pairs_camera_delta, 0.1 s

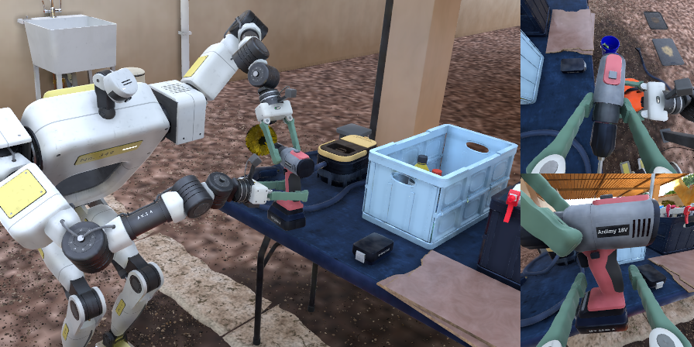R 93 49 1577, 83 2 55, 52 29 -80, 85. L 76 -48 1570, 26 95 -18, -87 16 -46, 52. Camera 849, 4 -91 -40

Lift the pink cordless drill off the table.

R: position x=-1 y=-1 z=-1 rotation rx=+0.0 ry=+0.1 rz=-0.1 grip=-38 | L: position x=-1 y=-4 z=-1 rotation rx=-0.4 ry=+0.1 rz=-0.2 grip=-10
